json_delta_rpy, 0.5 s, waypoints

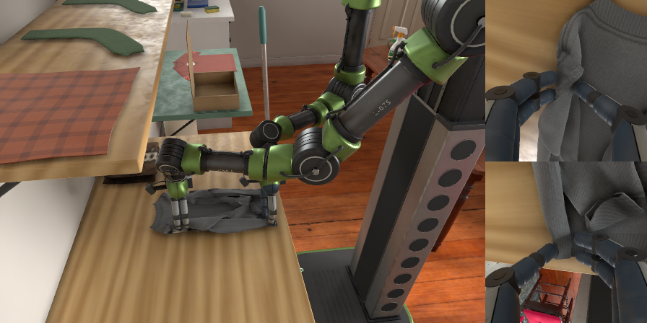R 352 66 26, 0 27 -96, 0 -96 -27, 20, tips 0 -19 145, 12 18 147, -12 18 147. L 610 62 32, 0 27 -96, 10 -96 -27, 21, tips 0 19 146, 12 -18 147, -12 -19 147. Base. Camera 503 767 784, -8 -78 -61, -99 11 -1

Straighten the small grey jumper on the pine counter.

{"right": {"position": {"x": 1.8, "y": -2.2, "z": 16.0}, "rotation": {"roll": -2.7, "pitch": -1.4, "yaw": -0.2}, "grip": 0.12, "thumb": {"thumb_x": 0.0, "thumb_y": 1.1, "thumb_z": 0.0}, "index": {"index_x": 0.0, "index_y": -1.2, "index_z": 0.4}, "middle": {"middle_x": 0.0, "middle_y": -1.3, "middle_z": 0.4}}, "left": {"position": {"x": 1.8, "y": -2.2, "z": 16.0}, "rotation": {"roll": -2.7, "pitch": -0.9, "yaw": -0.3}, "grip": 0.14, "thumb": {"thumb_x": 0.0, "thumb_y": -0.4, "thumb_z": -0.5}, "index": {"index_x": 0.0, "index_y": 1.0, "index_z": -0.2}, "middle": {"middle_x": 0.0, "middle_y": 1.1, "middle_z": 0.3}}, "base": {"forward": -0.1, "left": 0.5, "turn_left": 0.0}}
